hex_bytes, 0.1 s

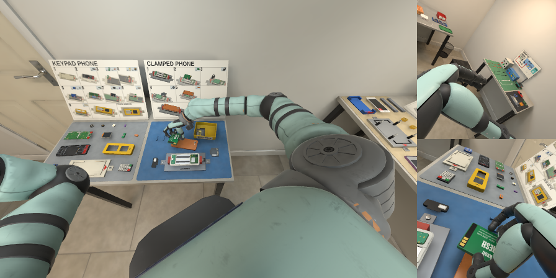R -153 553 384, -11 93 -36, -96 0 27, 26, tips 13 14 91, 13 66 92, 5 38 52. L -596 93 -34, -94 17 30, 26 -21 94, 81, tips 13 10 103, 18 -89 104, 3 -89 105. Base. Head -31 53. Camera 1459, 2 82 57, 100 -2 0

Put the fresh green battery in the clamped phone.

80E7F480A8218037B0DCF800800800800800800800800800800800800800800800000800800800800800800800800800800800800800800
